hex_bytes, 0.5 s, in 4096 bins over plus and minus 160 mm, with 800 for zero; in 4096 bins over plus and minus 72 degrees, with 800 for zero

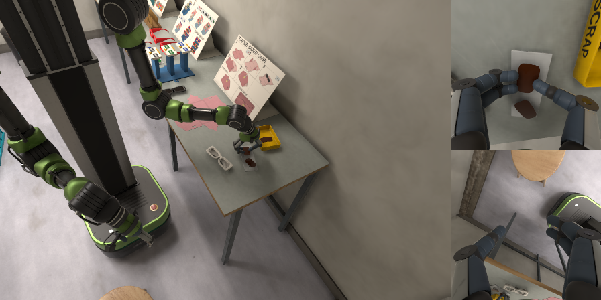R -214 851 323, 10 99 1, -94 10 32, 67, tips 0 -43 145, 12 42 146, -12 41 146. L 175 934 792, 0 100 0, 99 0 15, 20, tips 0 19 129, 12 -19 131, -12 -19 131. Base. Camera 949, 6 76 65, 100 -8 0

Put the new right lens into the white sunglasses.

8008008008008008007638008008008008008008008008008027955A37EE80A7C6F45800800800800800800800800800800800800
